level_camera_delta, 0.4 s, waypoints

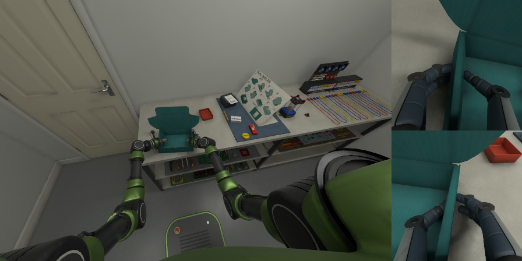R -21 817 583, -11 62 78, 96 -13 24, 10, tips 0 -20 145, 12 6 148, -12 9 144. L -262 807 549, 2 71 70, 99 -13 10, 18, tips 0 19 142, 12 -14 144, -12 -18 144. Base. Head -12 52. Camera 844, 0 79 62, 100 0 0

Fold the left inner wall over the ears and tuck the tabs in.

R498507497500496501490t500501500i500483492m500500500 L502517513493504528489t500494499i500502500m500499501 B501500500 E501500
